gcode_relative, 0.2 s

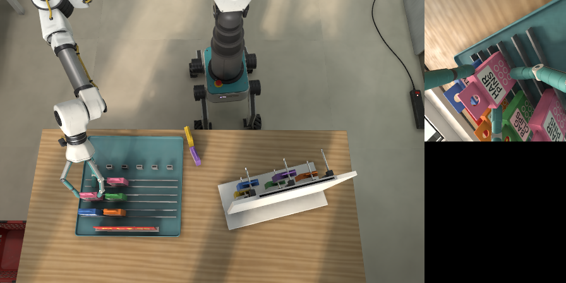R 692 -560 62, 64 -7 -76, -29 90 -32, 55, tips 0 -37 199, 25 14 198, -30 20 199. Base. Camera 890 -166 1139, -30 3 -95, 10 100 0

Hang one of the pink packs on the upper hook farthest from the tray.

G91 G1 X-6.2 Y8.1 Z38.0 A-0.2 B0.3 C0.2 S39.2
M100 (thumb) 0.0 1.1 -0.5
M100 (index) -1.3 -0.5 0.4
M100 (middle) 0.9 -2.0 0.0
